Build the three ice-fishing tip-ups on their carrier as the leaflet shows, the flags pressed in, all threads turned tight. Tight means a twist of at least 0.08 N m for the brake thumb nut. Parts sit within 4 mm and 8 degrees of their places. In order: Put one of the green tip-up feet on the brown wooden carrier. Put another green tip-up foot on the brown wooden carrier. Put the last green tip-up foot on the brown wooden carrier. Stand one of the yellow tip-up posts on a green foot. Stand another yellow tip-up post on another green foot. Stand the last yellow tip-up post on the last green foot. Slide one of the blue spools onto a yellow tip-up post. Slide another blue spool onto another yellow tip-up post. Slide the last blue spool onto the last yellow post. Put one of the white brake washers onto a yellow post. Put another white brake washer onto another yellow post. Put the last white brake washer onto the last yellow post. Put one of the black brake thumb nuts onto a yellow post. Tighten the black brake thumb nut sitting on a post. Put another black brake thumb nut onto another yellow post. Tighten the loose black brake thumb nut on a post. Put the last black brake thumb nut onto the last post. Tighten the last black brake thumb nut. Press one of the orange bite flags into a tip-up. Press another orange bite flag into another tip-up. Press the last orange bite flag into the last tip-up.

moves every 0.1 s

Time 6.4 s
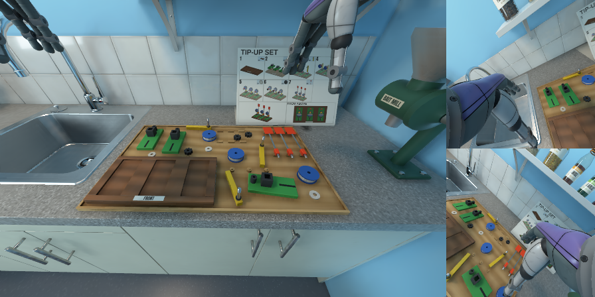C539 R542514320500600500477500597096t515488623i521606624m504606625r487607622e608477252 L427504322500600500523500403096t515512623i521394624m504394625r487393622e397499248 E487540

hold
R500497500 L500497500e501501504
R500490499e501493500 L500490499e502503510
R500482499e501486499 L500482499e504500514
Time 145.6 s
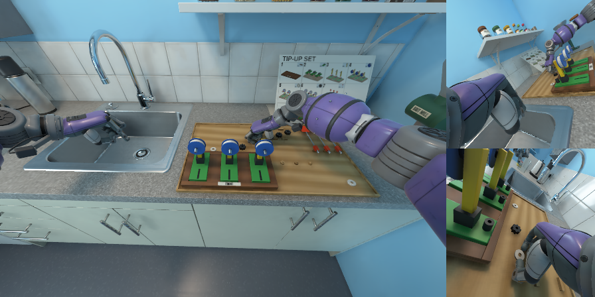C544 R541603365500600500405500530012t517528606i517566608m506543574r490540566e587544292 L425575343542587527436549441000t521456580i517452625m506457574r490460566e382547245 E502544

Rt501503500i501495500
Rt500503500
Rt500499500i500499500
Rt500501499i500498499m500500499r500500499
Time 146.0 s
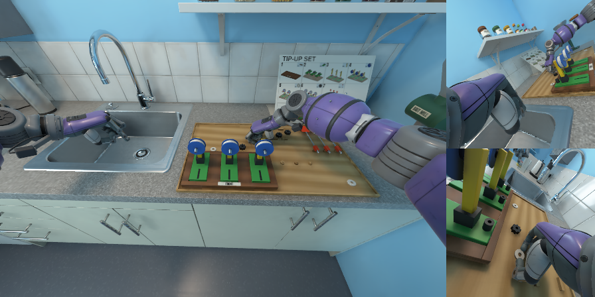C544 R541603365500600500405500530009t518529607i518563608m506543574r490540566e587544292 L425575343542587527436549441000t521456580i517452625m506457574r490460566e382547245 E502544

Rt500503498i500496498m500500497r500500497
hold
Rt500503499m500500497r500500497
R500501500i501495499m500500497r500500497
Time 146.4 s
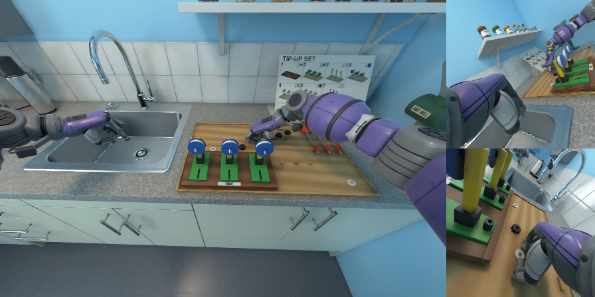C544 R541603365500600500405500530008t518530606i518563607m506543571r490540563e587544292 L425575343542587527436549441000t521456580i517452625m506457574r490460566e382547245 E502544

Rm500500497
Rm500500497r500500497
hold
Rm500500497r500501498
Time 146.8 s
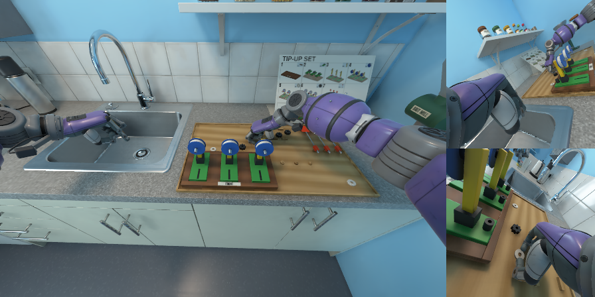C544 R541603365500600500405500530008t518530606i518563608m506543567r490540559e587544292 L425575343542587527436549441000t521456580i517452625m506457574r490460566e382547245 E502544

hold
hold
Rm500501499r500501499
R500497500
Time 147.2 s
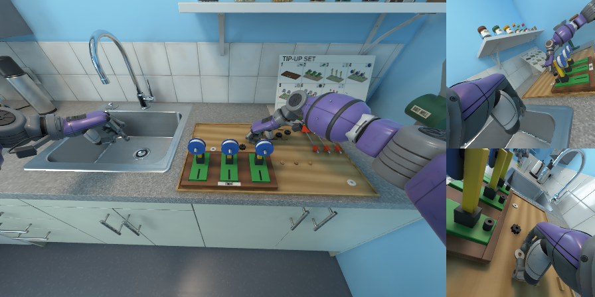C544 R541603365500600500405500530009t518530606i518563608m506544565r490542558e587544292 L425575343542587527436549441000t521456580i517452625m506457574r490460566e382547245 E502544

R500492500501500499500
R499480499507499498500
R498464497514499497500
R494454493520498496500
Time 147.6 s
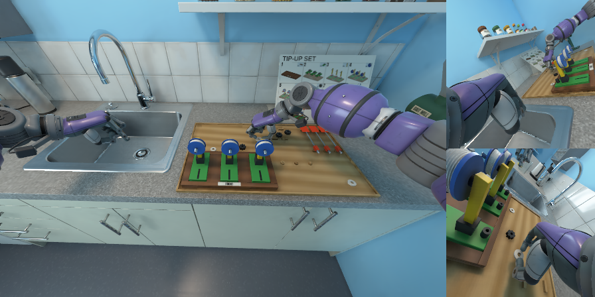C544 R540592365504599515404500529009t518530607i518562608m506544565r490542557e594540289 L425575343542587527436549441000t521456580i517452625m506457574r490460566e382547245 E502544

R489450489524497495500e531473482
R482454485525497495500
R473458480525497496500
R466467474524497496500
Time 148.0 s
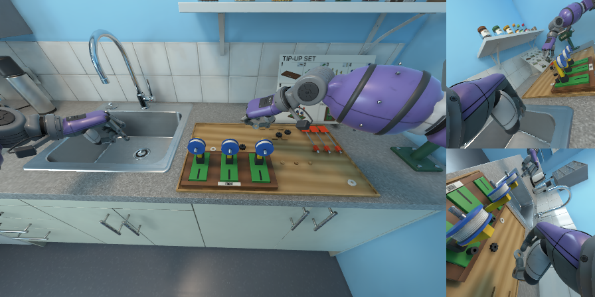C544 R534574360509589545403497525009t518530607i518562608m506544565r490542557e605529282 L425575343542587527436549441000t521456580i517452625m506457574r490460566e382547245 E502544

R462474470524496496500
R460482468523496496500
R459487466522497497500
R459490465522497498500
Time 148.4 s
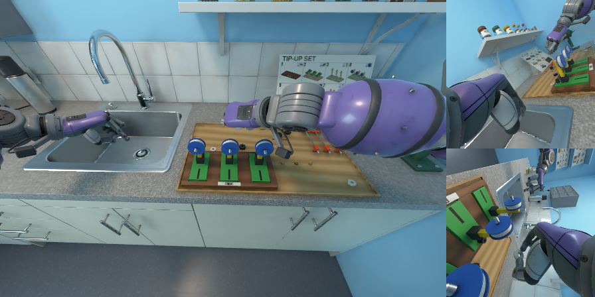C544 R515564346511564576402495518009t518530607i518562608m506544565r490542557e605530282 L425575343542587527436549441000t521456580i517452625m506457574r490460566e382547245 E502544

R458493463523496498500
R459498461523497498500
R462502461522497498500
R465508461521497498500e465532514
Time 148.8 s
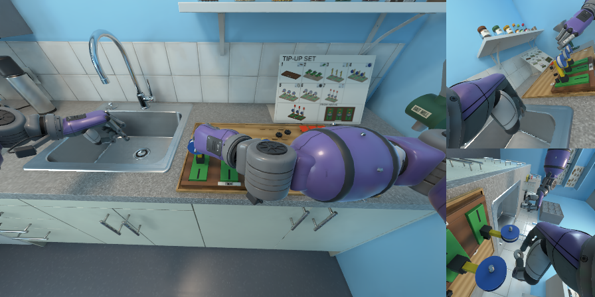C544 R497563329508536593401493511009t518530607i518562608m506544565r490542557e594543289 L425575343542587527436549441000t521456580i517452625m506457574r490460566e382547245 E502544

R469513461520497499500e463535509
R474516466517498499500e467535504
R480518476514498499500e474531500
R486517492512498500500e485521497
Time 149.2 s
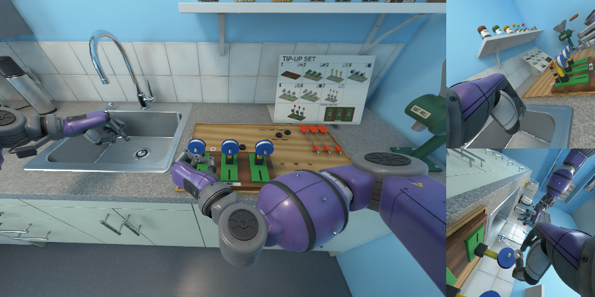C544 R488568318505515599401493507009t518530607i518562608m506544565r490542557e580557291 L425575343542587527436549441000t521456580i517452625m506457574r490460566e382547245 E502544

R492514509510499500500e496510497
R496510518509499500500i500496498e501503498
R498507521508499500500t500501499i500497498m500500501r500500501
R500503516505499500500m500500502r500500502
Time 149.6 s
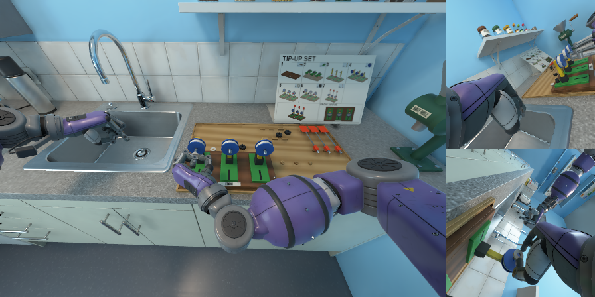C544 R485572324504501600400492504009t518530607i518562608m506544565r490542558e579560290 L425575343542587527436549441000t521456580i517452625m506457574r490460566e382547245 E502544

Rm500500502
Rm500500502r500499502
R500500500
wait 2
R499499501
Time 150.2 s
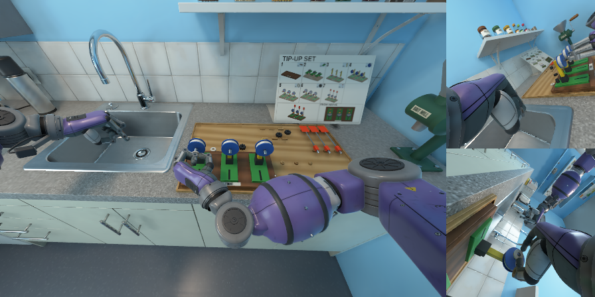C544 R485572325504500600400491504009t518530607i518562608m506544567r490541560e580560290 L425575343542587527436549441000t521456580i517452625m506457574r490460566e382547245 E502544

R499499502501499500500
R499499502
R500500504
R500500505
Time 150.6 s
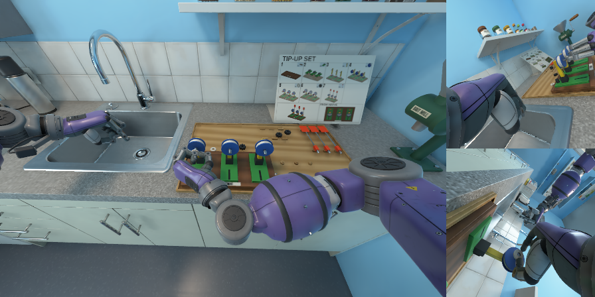C544 R485572327503499600400491503008t518530607i518562608m506544567r490541560e580560290 L425575343542587527436549441000t521456580i517452625m506457574r490460566e382547245 E502544

R500500506
R500500507
R500500507t500502500
R501501506
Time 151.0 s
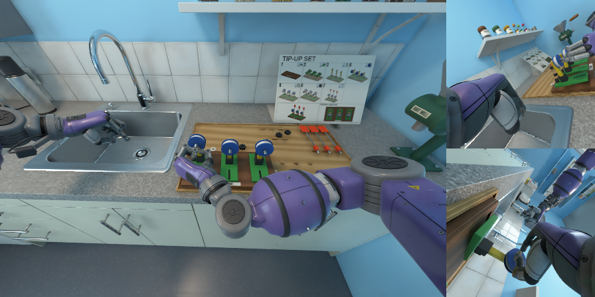C544 R485572329503499600400491503007t518531606i518561607m506544567r490541560e580559290 L425575343542587527436549441000t521456580i517452625m506457574r490460566e382547245 E502544

R501501505i500498500
Rt500502499
Ri500497500
Rt500502499
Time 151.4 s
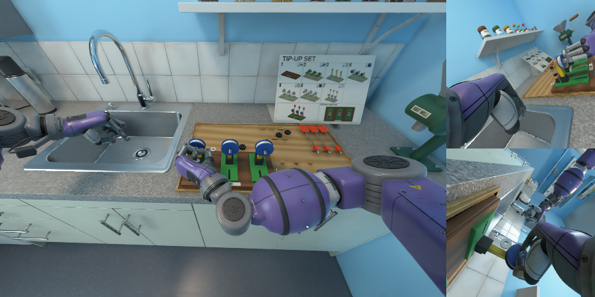C544 R485572330503499600400491503005t518532606i518559607m506544567r490541560e581559290 L425575343542587527436549441000t521456580i517452625m506457574r490460566e382547245 E502544

hold
Rt500502499i500498499
Rt499502501i500497501m500499507r500499506
Rt500504501i501496501
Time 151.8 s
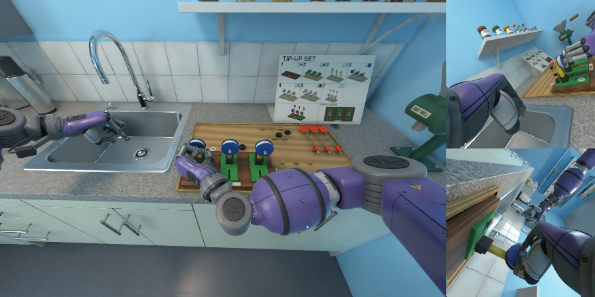C544 R485572330503499600400491503001t518534605i518557607m506544569r490541562e581559290 L425575343542587527436549441000t521456580i517452625m506457574r490460566e382547245 E502544

Rt500504501i501496501
Rt500501500
Rt500500499i500498498
R500500499t500502498i500496497m500500497r500500497
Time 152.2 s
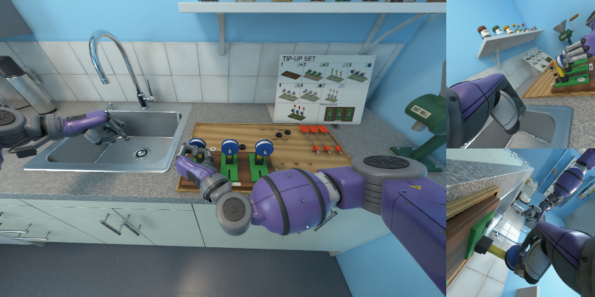C544 R485572330503499600400491503000t517535606i519555608m506543574r490540566e581559290 L425575343542587527436549441000t521456580i517452625m506457574r490460566e382547245 E502544

R499500497t501503498
R499500494t501504498m500500497r500500497
R500499492m500500497r500500497
R500499492m500500497r500500497e499500501
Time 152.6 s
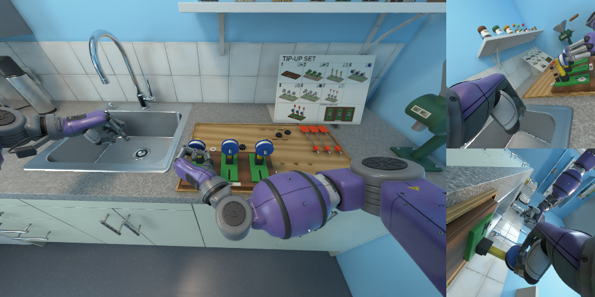C544 R485572328503499600400491503000t518536606i519554608m506543570r490540562e581559290 L425575343542587527436549441000t521456580i517452625m506457574r490460566e382547245 E502544

R500500493m500500497r500500497e498500501
R499501493i501496498m500500497r500501497e498501500
R500501493
R500501495m500501498
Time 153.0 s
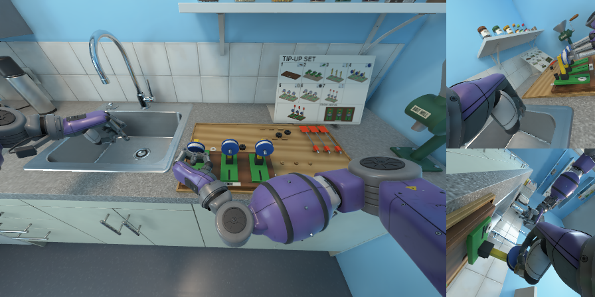C544 R485572325503499600400491503000t517536606i519555608m506543566r490541558e580559290 L425575343542587527436549441000t521456580i517452625m506457574r490460566e382547245 E502544

Rm500501498r500501499
hold
hold
R500501502
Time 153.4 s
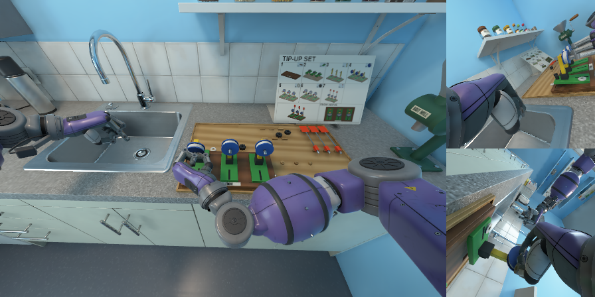C544 R485572325503499600400491503000t517536606i519555608m506544565r490542557e580560290 L425575343542587527436549441000t521456580i517452625m506457574r490460566e382547245 E502544

R500502504
R500502506
R500502506
R500502506
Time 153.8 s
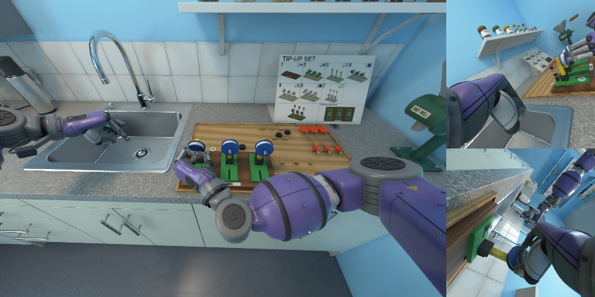C544 R485572327503499600400491503000t517536606i519554608m506544565r490542557e580559290 L425575343542587527436549441000t521456580i517452625m506457574r490460566e382547245 E502544

R500502505
R500501504
R500501503t501503499i500498499
R500501502m500500502r500500501
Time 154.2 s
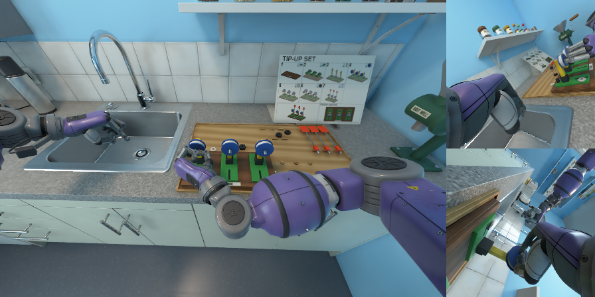C544 R485573329503499600400491503000t517536606i519554608m506544565r490542557e580559290 L425575343542587527436549441000t521456580i517452625m506457574r490460566e382547245 E502544

Rt500502499
Rt500501500i500499500m500500501
R500500500500499501500t500499500i501500500m500500499r500500499
Rt500498500i500501500r500500499
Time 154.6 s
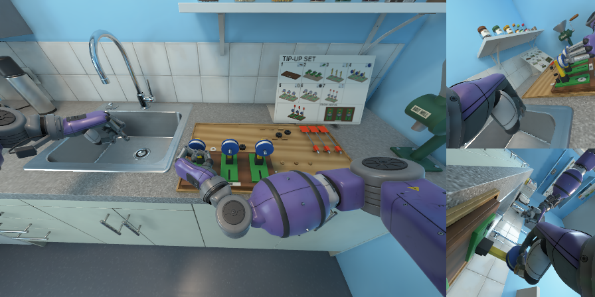C544 R485573329502499600400491502000t517535606i519555608m506544566r490542558e581559290 L425575343542587527436549441000t521456580i517452625m506457574r490460566e382547245 E502544

R501500500500500500500t500498500i500502500m500500499
Rt500497500i499503500
Rt500494501i499507499m500500501r500500501
R500500498t500490500i499512499m500499505r500499505
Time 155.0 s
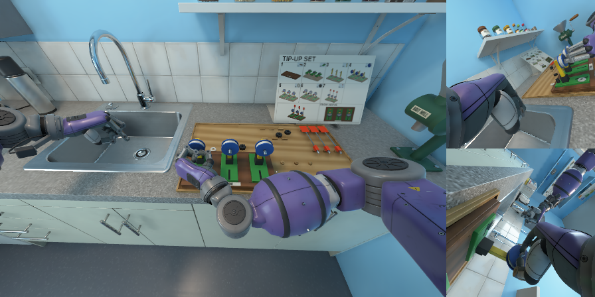C544 R485573329502499600400491502008t517529607i518561608m506544566r490542558e581559290 L425575343542587527436549441000t521456580i517452625m506457574r490460566e382547245 E502544

R500500495t499490500i498513500m500500506r500499505
R499500491t500495499m500500506r500499505
R499500489m500500504r500499504e498501501
R500500489m500500503
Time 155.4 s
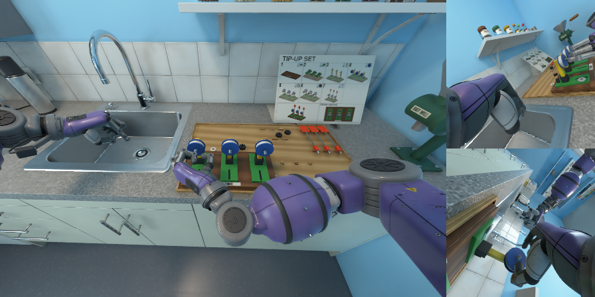C544 R485573325502499600400491502020t517522606i517572608m506544573r490540565e580560290 L425575343542587527436549441000t521456580i517452625m506457574r490460566e382547245 E502544

R500499489r500500502
R500500493
hold
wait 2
Lt499499502i499497501
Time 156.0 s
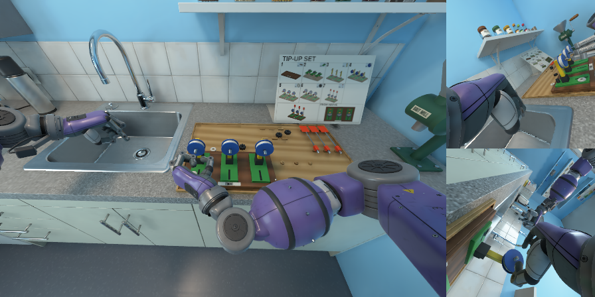C544 R485573323502499600400491502020t517523606i517572608m506544574r490540566e580561289 L425575343542587527436549441000t521456580i517452625m506457574r490460566e382547245 E502544

Lt499501518i498483504
Lt496519538i497463503
Lt496542540i499453499
Lt496552523i500460496
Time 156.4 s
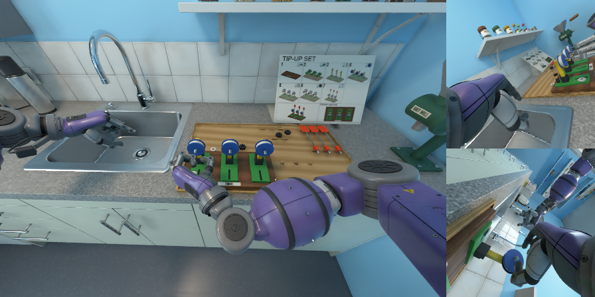C544 R485573323502499600400491502020t517523606i517572608m506544574r490540566e580561289 L425575343542587527436549441036t517484624i515410628m506457574r490460566e382547245 E502544

Lt498536505
Lt499518497
Li500497499
hold
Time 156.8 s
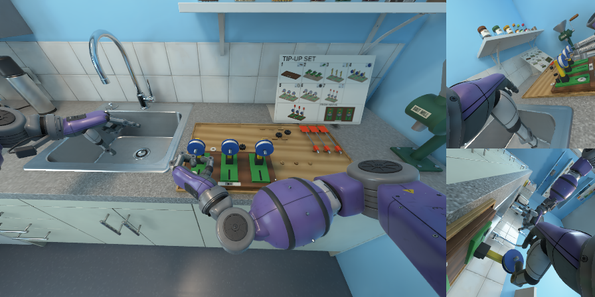C544 R485573323502499600400491502020t517523606i517572608m506544574r490540566e580561289 L425575343542587527436549441071t515511623i515395624m506457574r490460566e382547245 E502544

hold
hold
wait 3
R508493503496502501500 Lt500494502i500507502
R519484506491504502500 Lt500487502i500512502
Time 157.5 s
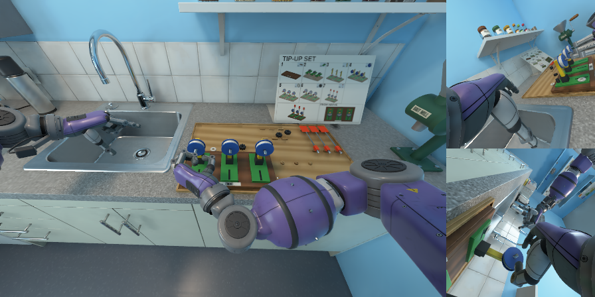C544 R487571324504503600401490504020t517523606i517572608m506544574r490540566e581560289 L425575343542587527436549441066t515509624i515399625m506457574r490460566e383547245 E502544

R532476510486507504500e524476499 Lt500485500i500516498
R541472513483510505500e530469497 Lt500489497i500512495
R546472515481511506500e535467491 Lt500492492i500510487
R548476516481511507500e537469485 Lt500490486i501511485
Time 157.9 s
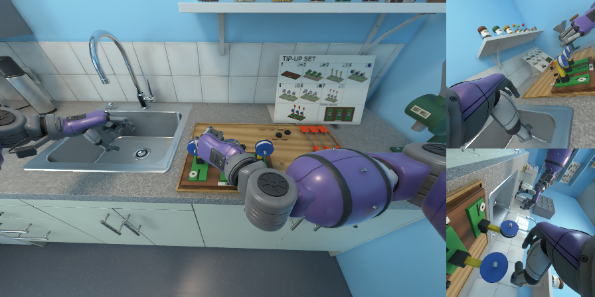C544 R505561329516529594403485521020t517523606i517572608m506544574r490540566e593549287 L425575343542587527436549441040t516492619i516418616m506457574r490460566e382547245 E502544

R550483518480511508500e538470480 Lt501490486i501510489
R550490519480511508500e536474476 Lt501489490i501510495
R551497520481512508500e532479473 Lt499497498i499499500
R551504520481512509500e529484471 Lt500495498i500502499m500500498r500499499
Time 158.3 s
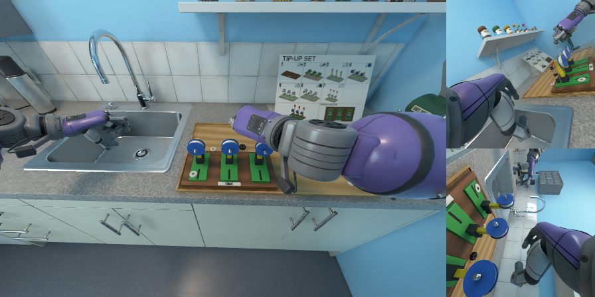C544 R527558337526556579410483541020t517523606i517572608m506544574r490540566e609537277 L425575343542587527436549441026t516482608i516426608m506457574r490460566e382547245 E502544

R551510521481512510500e526488471 Lt500496499i500503500m500499500r500499500
R550513521481511510500 Lt501499498i501504499
R550515520481511511500 Li500501499m500500501r500500501
R550516519481511511500 Lt501497499i501504498m500501499r500500499
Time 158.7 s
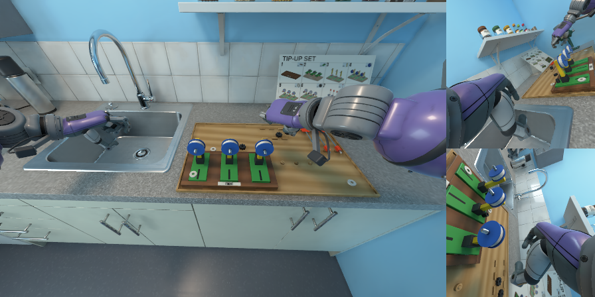C544 R546564344526577558420484558020t517523606i517572608m506544574r490540566e618533266 L425575343542587527436549441022t517480606i517429607m506456574r490459566e382547245 E502544

R552516518480511511500 Lt500499500i500500501m500501500r500501500
R553515516481511512500 Li500501500
R553513514481511513500 Lt500499501i500499501m500500501
R554512512480511513500 Li500499500
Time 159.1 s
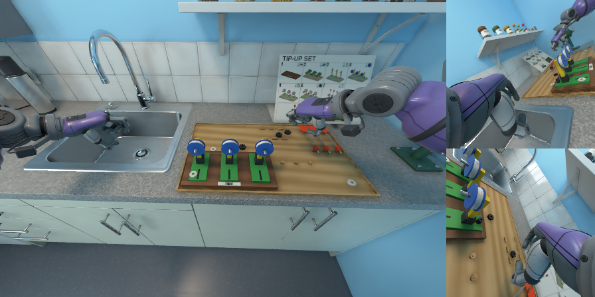C544 R572571350516595526435491576020t517523606i517572608m506544574r490540566e622532259 L425575343542587527436549441019t517478607i517430607m506457574r490460566e382547245 E502544

R553509510481510513500e501496498
R550506507483509513500
R538502504487506510500
R523502502492504506500
